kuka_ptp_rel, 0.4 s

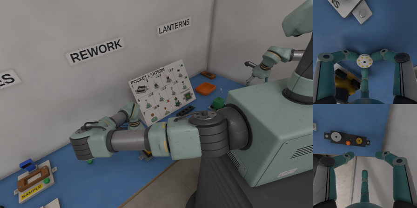R joints 86 65 -91 116 -145 94 -69, 516 -370 141, 40 -13 -91, 6 -98 16, 59, tips 0 -38 147, 32 19 147, -33 19 147. L joints 65 73 -87 110 -130 86 30, 389 412 -1, 0 0 -100, 97 26 0, 36, tips 0 25 132, 23 -13 132, -23 -13 132. Torso joints 362. Base. Camera -199 376 717, 77 -12 -63, -23 -97 -10

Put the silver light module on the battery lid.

R: PTP_REL {A1 0.01, A2 0.06, A3 0.00, A4 0.08, A5 -0.01, A6 0.00, A7 0.02}
L: PTP_REL {A1 -0.01, A2 0.04, A3 0.01, A4 0.09, A5 -0.03, A6 0.00, A7 0.05}
L: GRIP(18.4)
L: SET_thumb({thumb_x 0.0, thumb_y -15.1, thumb_z -10.9})
L: SET_index({index_x -22.6, index_y 13.0, index_z -17.6})
L: SET_middle({middle_x 22.6, middle_y 13.3, middle_z -17.6})
